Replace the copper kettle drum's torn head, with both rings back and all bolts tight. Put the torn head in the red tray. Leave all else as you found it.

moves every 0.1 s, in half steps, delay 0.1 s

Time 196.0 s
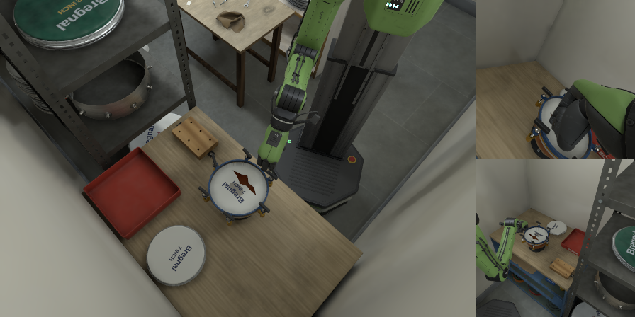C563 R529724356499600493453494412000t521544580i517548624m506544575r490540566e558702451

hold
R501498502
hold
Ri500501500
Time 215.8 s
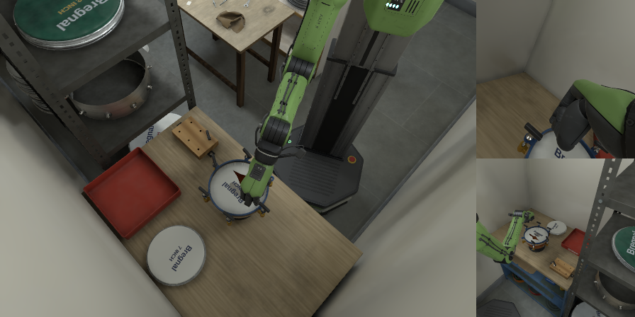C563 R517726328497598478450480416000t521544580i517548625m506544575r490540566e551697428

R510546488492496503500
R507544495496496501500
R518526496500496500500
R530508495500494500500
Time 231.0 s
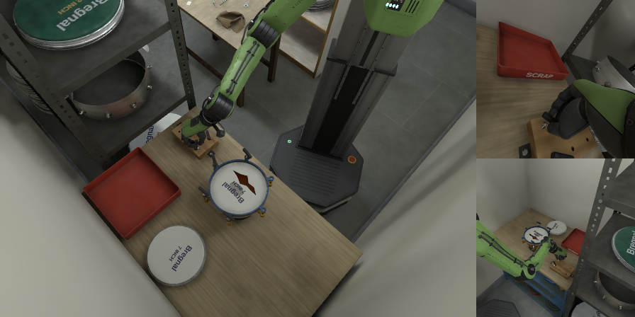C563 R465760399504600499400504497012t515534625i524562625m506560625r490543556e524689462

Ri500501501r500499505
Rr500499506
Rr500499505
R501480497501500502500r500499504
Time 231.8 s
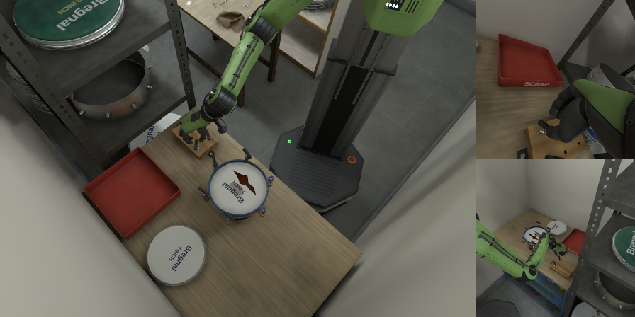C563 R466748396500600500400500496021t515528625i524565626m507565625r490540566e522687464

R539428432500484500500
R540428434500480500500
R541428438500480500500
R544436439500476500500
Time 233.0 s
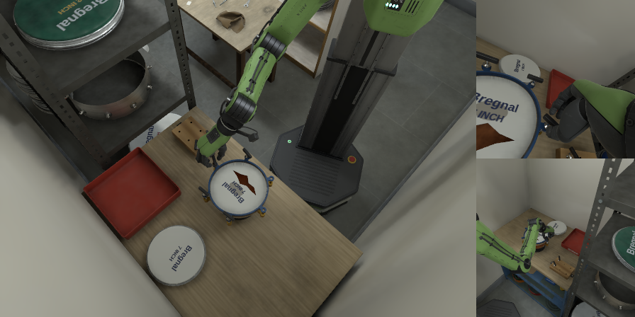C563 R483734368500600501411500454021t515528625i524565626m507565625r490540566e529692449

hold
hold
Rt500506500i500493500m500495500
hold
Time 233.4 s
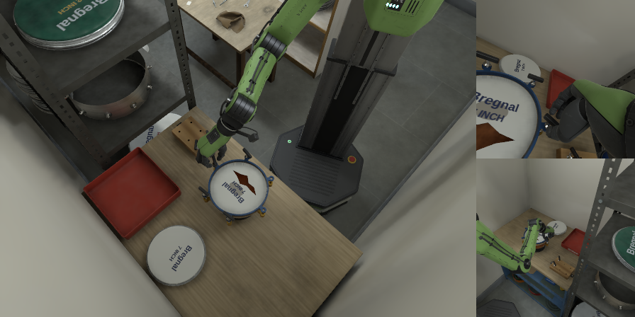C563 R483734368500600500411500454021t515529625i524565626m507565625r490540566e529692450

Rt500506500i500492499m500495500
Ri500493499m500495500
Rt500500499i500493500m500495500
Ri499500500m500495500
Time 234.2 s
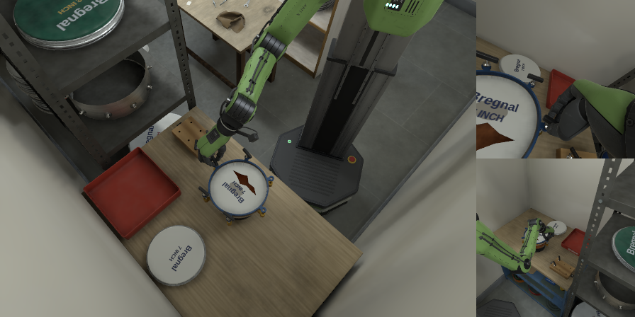C563 R483734368500600500411500454007t515534624i524555626m507556626r490540566e529692450

R502494499500502500500i498492497m499495497r500500497
R502486499r500500497
R500466500500506500500m500494498r500500497
R499440498500512500500r500500497
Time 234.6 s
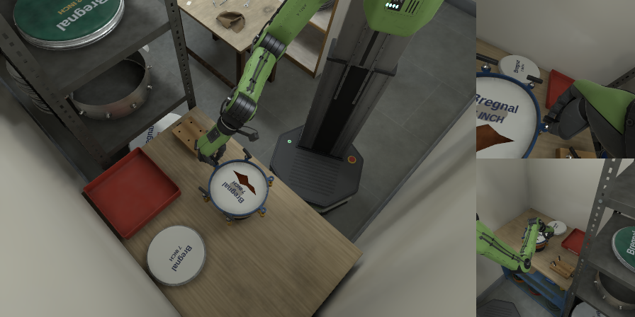C563 R483733368500600500411500455005t514535624i524554626m506557625r490540562e529692449

R499420496500514500500
R500412500500516500500r500501497
R496432512500520500500
R486472526501528497500
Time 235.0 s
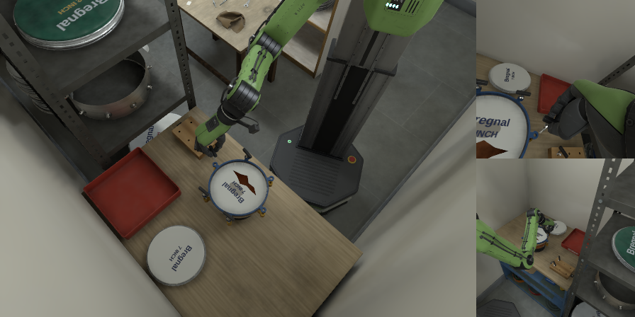C563 R483715368500600500406500466005t514535624i524554626m507556625r490541558e525690446

R478500538502532495500r500501499
R473506542503534497500
R473506542501534497500
R475504541500534500500r500501499
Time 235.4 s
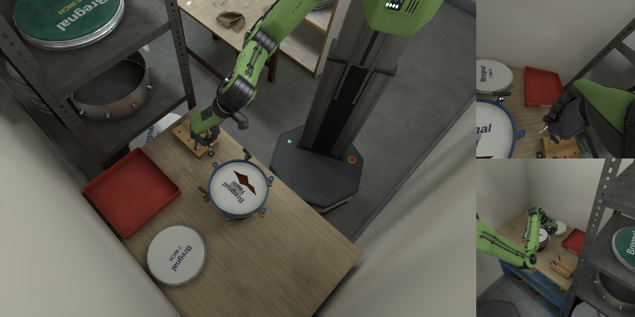C563 R479714376503600500401503489005t514535624i524554626m507556625r490542557e521687447

R477500542501534502500
R475500543501534502500
R475498543501532502500
R475498543501532504500
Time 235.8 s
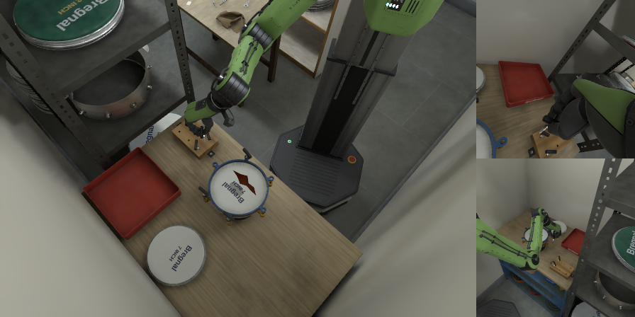C563 R473715385502600500401502514005t514535624i524554626m507556625r490543556e518685451

R480496533501526504500
R491498516501514502500
hold
hold
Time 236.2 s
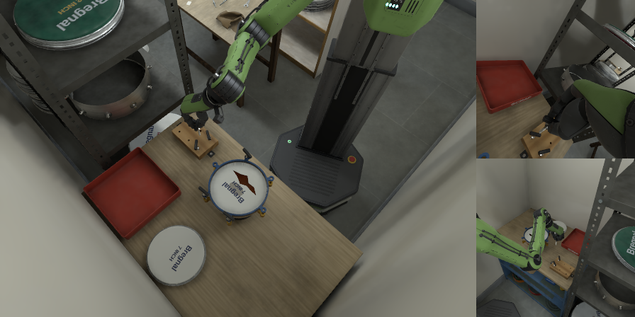C563 R470715390500600500404500528005t514535624i524554626m507556625r490543556e515683453

hold
hold
B500500495
B500500482
R501498502 B500500463
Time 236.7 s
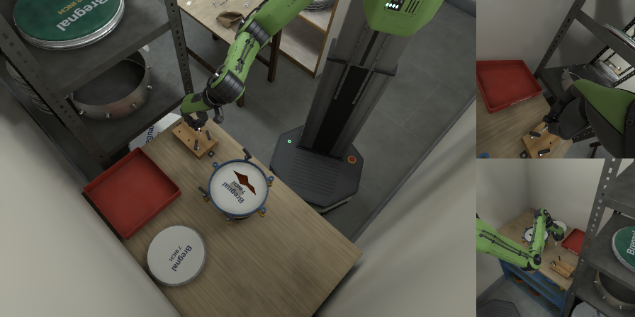C563 R470714391500600500404500529005t514535624i524554626m507556625r490543556e515683453

B500500448
R499500504 B500500440
B500500441
B500500449
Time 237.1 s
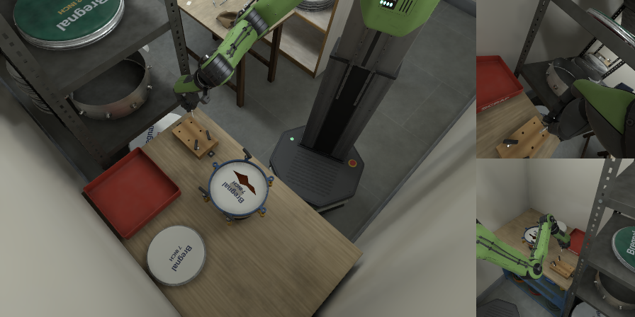C563 R462714411500600500409500541005t514535624i524554626m507556625r490543556e516683467

B500500465
B500500483
R501500496
hold
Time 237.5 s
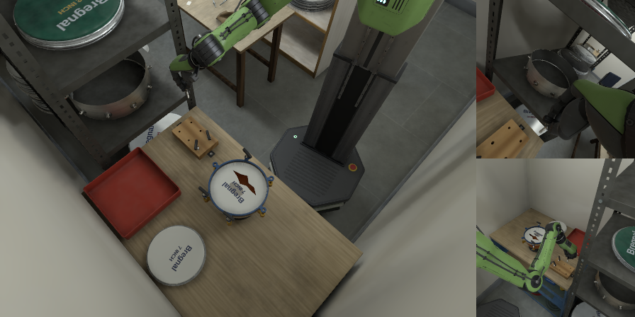C563 R458714429500600500414500551005t514535624i524554626m507556625r490543556e518683478

hold
hold
R501498502
hold
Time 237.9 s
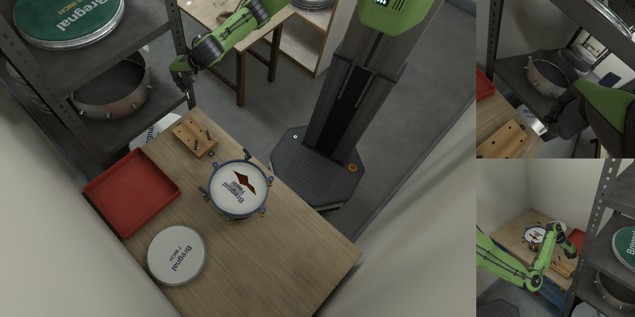C563 R458715428500600500414500551005t514535624i524554626m507556625r490543556e518683478

Rt503511497m499494497
hold
hold
R495538498500486500500
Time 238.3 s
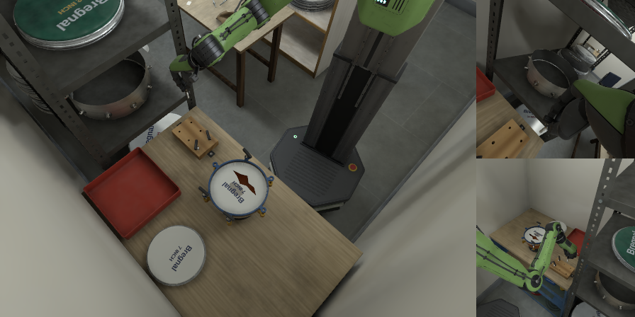C563 R458714428500600500414500551005t515534624i524554626m506556625r490543556e518683478

R488576496500470500500
R490594497500464500500
R494592500500464500500
R499590503500464500500
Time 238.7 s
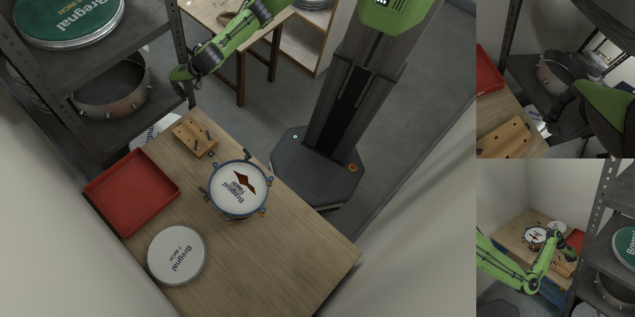C563 R457727428500600500407500536005t515534624i524554626m506556625r490543556e521685481

R501582502498466501500
R503570501498472501500
R503558501498478501500
R503534501498486501500t501512496m500496498
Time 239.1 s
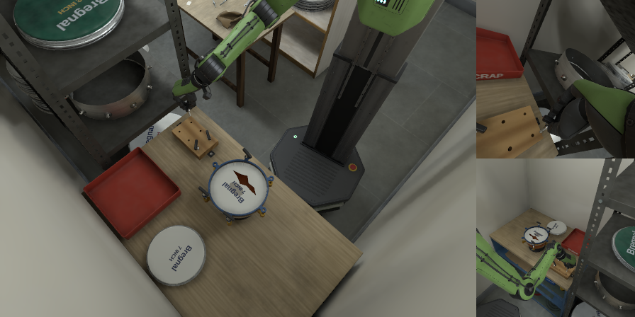C563 R456744428500600500401500513005t515534624i524554626m506556625r490543556e526688484

hold
R500500500
R500498500500500500500
R500500500
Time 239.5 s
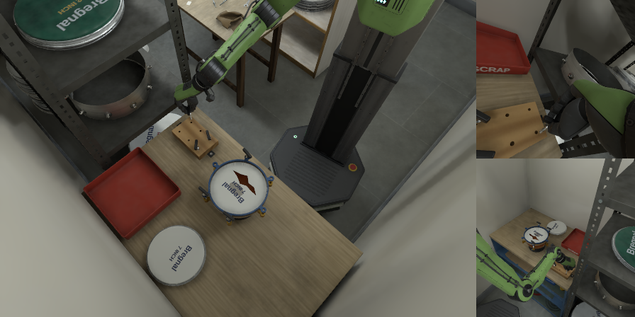C563 R457749428500600500400500507005t514535624i524554626m506556625r490543556e528689484

R497502499496506499500
R497506499492510501500
R499504498494508500500
hold
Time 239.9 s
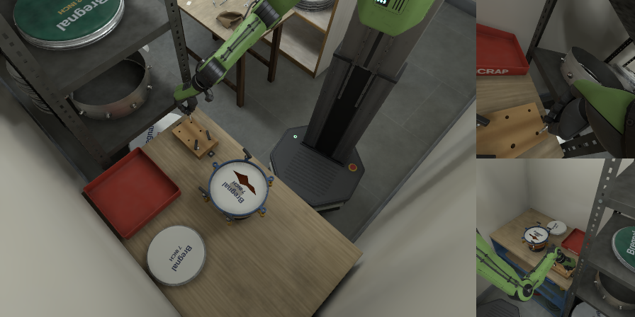C563 R456749428500600497401500511005t514535624i524554626m506556625r490543556e528689484

hold
hold
R500506500503490501500
R502510499503484503500
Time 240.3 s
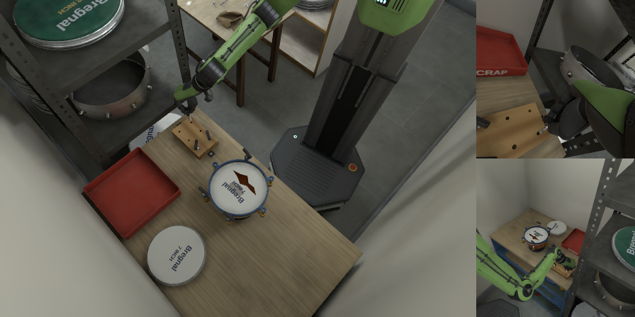C563 R456749428500600496401500511005t514535624i524554626m506556625r490543556e528689484

R502512499503486501500
R502512499501492502500
R501512497500494500500
R502512499500496500500
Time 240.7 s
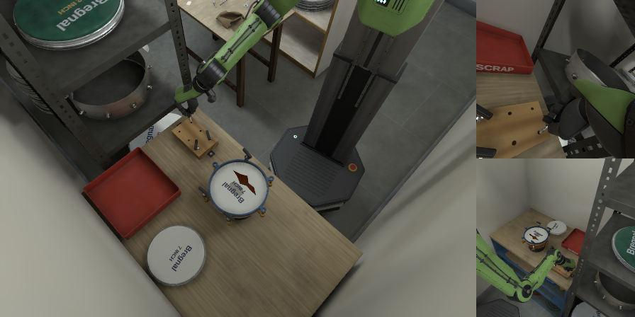C563 R456752428499600498400499502005t514535624i524554626m506556625r490543556e529689485

R500516500498494501500
R500524500500492500500
R500530500500492500500
R499528498500492500500
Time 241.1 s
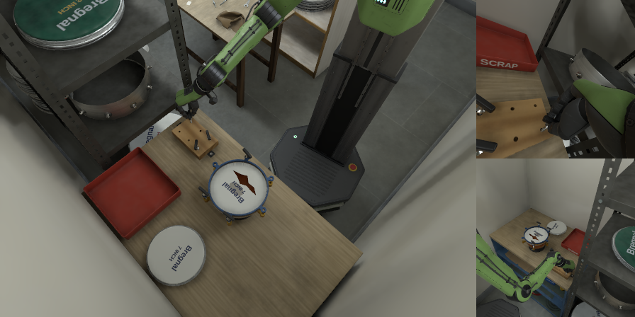C563 R456757428499600498400499497005t514535624i524554626m506556625r490543556e529690484

R500516500
R500504500
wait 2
Rt501506499i499496499m500497499
Rt501500500i500499500m500499500
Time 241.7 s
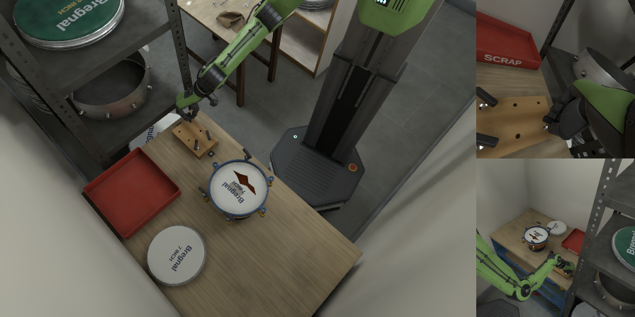C563 R456760428499600498400499494005t514535624i524554626m506556625r490543556e530690483

Rt500499500i500501500m500502500
Rt500498500i500503500m500503500
Rt500497500i500504500m500504500
Rt500493500i500511500m500507500r500499502
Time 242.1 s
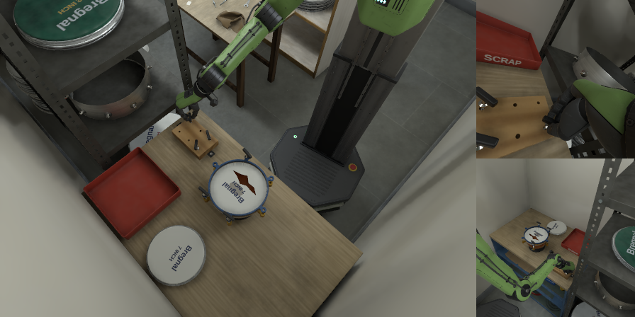C563 R456760428499600498400499494009t514533625i524555626m507558625r490543556e530690483

Rt500496500i500509499r500498506
Rt501499500r500497507
Rr500499506
Rr500500504
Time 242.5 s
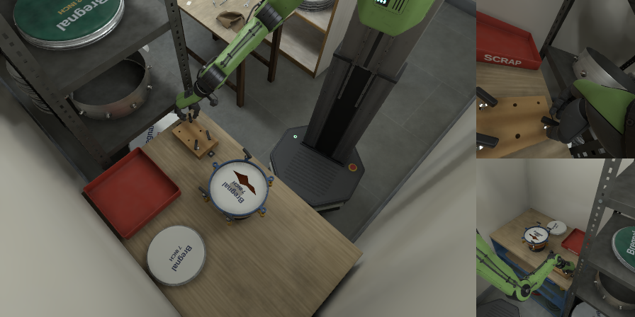C563 R456760428499600498400499494022t514528625i524565625m507565625r490541561e530690483

R501482497502504499500r500500503
R504446494504514499500
R519434476505510496500i500499500
R543450448504492494500
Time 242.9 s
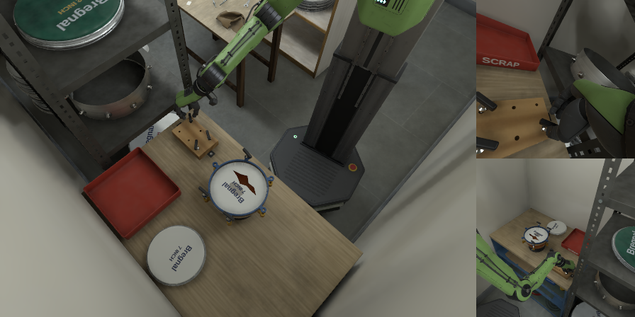C563 R457755427500600499400500499022t515528625i524566625m507565625r490540566e529690484

R561468429502476495500
R568470424501468496500
R570468423501466496500
R571466425501466496500
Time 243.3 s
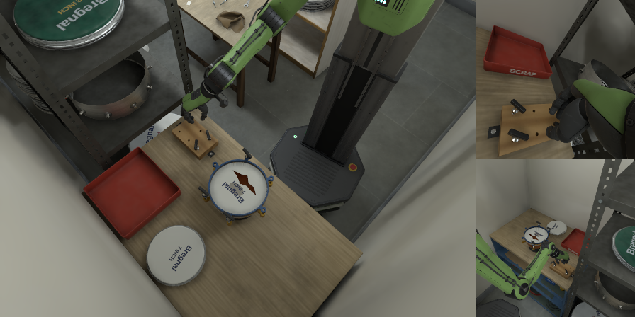C563 R468746415503600501401503486022t515528625i524565625m507565625r490540566e533693480

R572462429499466498500
R571458432498464501500
R572452435498464501500
R572448440498466501500
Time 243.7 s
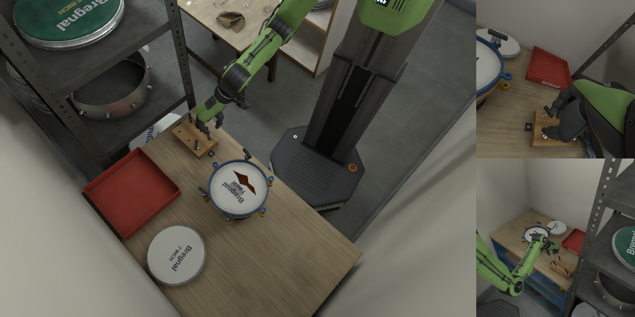C563 R482737400504600502408504461022t515528625i524565625m507565625r490540566e540697473

R569450443497466503500
R567454444497464503500
R567464444499464503500
R566478442498466501500
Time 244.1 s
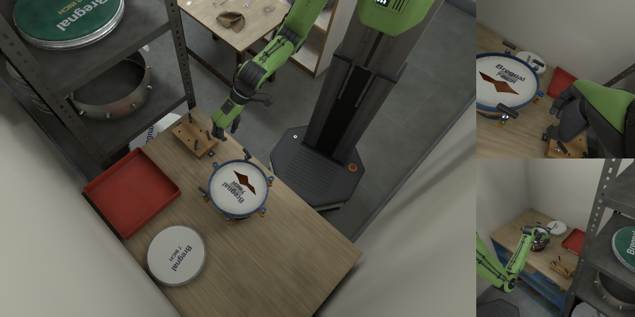C563 R496726388501600501421501438022t515528625i524565625m507565625r490540566e548700465

R557500447498470501500
R544522456498476501500
R528540473500484500500
R515552488
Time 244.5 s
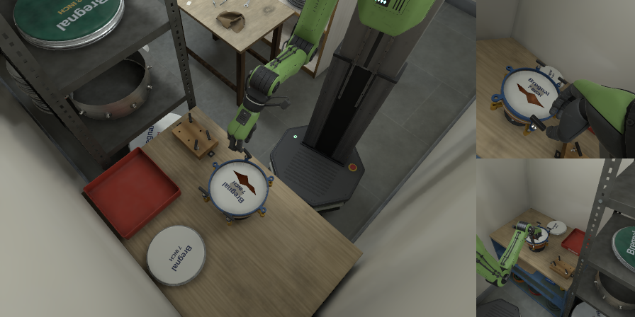C563 R508726377500600500437500422022t515528625i524565625m507565625r490540566e557701456

R506544498
hold
R500504500500500500500
hold
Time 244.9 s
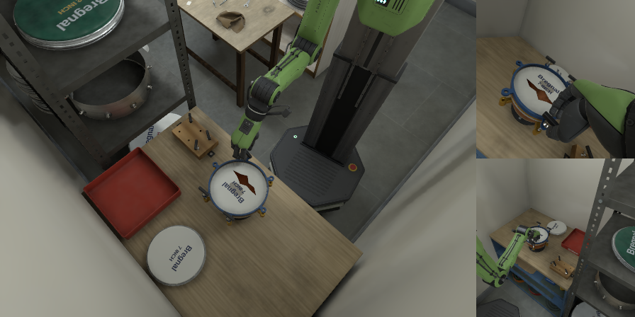C563 R510734375500600500439500420022t515528625i524565625m507565625r490540566e560702456

hold
Rt500506500i500495500m500495500
hold
Rt500506500i500495500m500495500
Rt500505500i500495500m500495500
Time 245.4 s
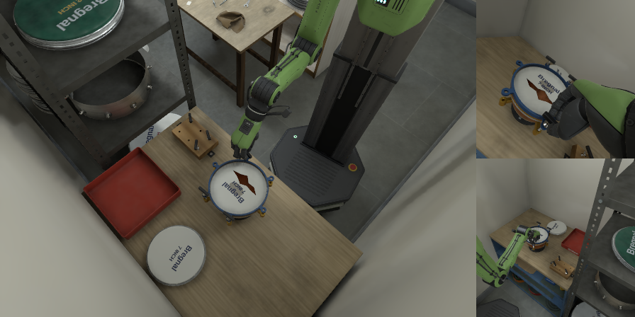C563 R510734375500600500440500420012t515533625i524561625m507561625r490540566e560702456

Rt500506500i500495500m500495500
Rt500500499i500495500m500495500
Rt500504498i499498499m500499499
Rt501510497i499497499m499498498r500500499
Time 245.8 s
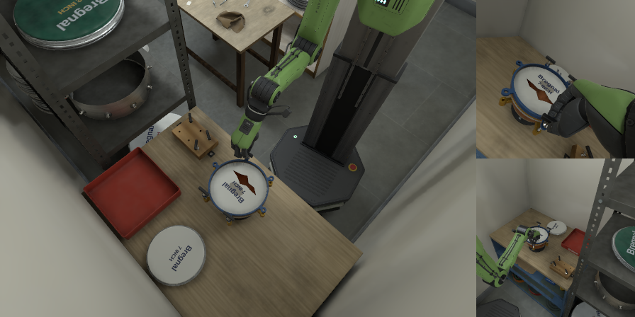C563 R510734375500600500439500420007t515534625i524556626m507557626r490540566e560702456

Rt501515496i499496498m499496498r500500497
Rm499495498
R500494500i499494498r500500497
R500486500t501511496m500494497r500500497
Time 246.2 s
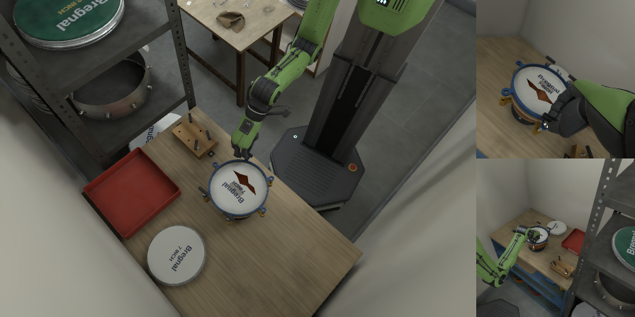C563 R510734375500600500439500420005t515537624i524557626m506558626r490540563e560702456

R500466500
R500438500r500500497
R486434507500508500500
R460452525500522500500r500501497
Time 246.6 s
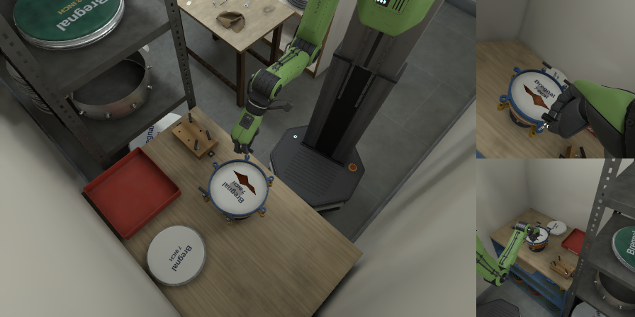C563 R509724375500600500439500421005t515537624i524557626m506557625r490540559e559701455

R440480539501530497500
R428500543501534497500
R423516541501536497500r500501499
R421526540502536499500
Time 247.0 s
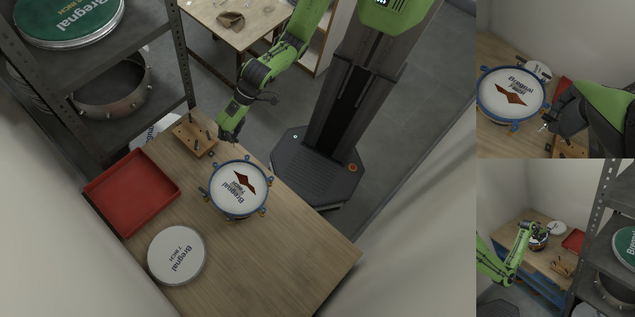C563 R497721383501600501423501436005t515537624i524557626m506557625r490541557e549700459

R417534541504536499500
R415540542504536499500r500501499
R413542547502536499500
R414538551500534500500
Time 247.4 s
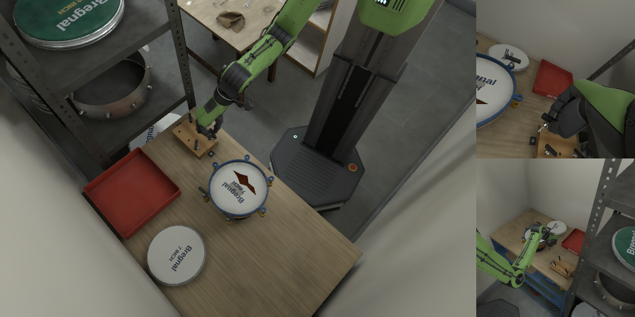C563 R482728391503600502410504456005t515537624i524557626m506557625r490542556e538696463

R416532554501534502500
R415526559501534502500
R415522565499536504500
R418518568499536504500
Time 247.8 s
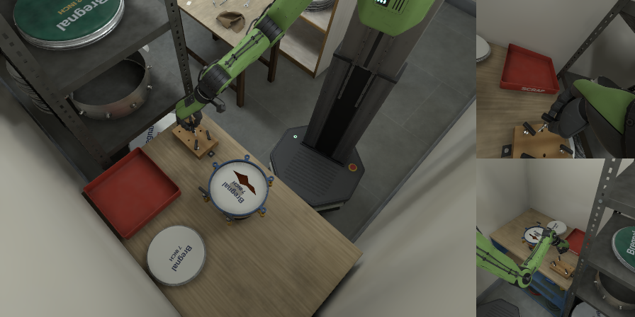C563 R461736404503600501401503484005t515537624i524557626m506557625r490543556e529692467

R426522565499530504500
R441528554499520504500
R461538538499508504500
R483546519499494503500
